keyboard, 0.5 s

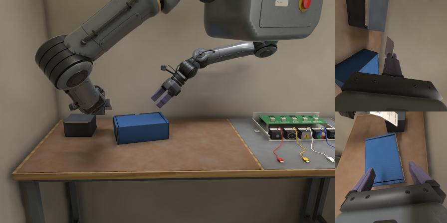R -46 375 1215, -69 69 -20, -27 0 96, 94. L -280 358 1110, -11 35 93, -2 -94 35, 0. Base. Camera 522, 0 33 94, 100 -1 0

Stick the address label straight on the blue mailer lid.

L> d135 r1 w7 k2 q9 l1 x1
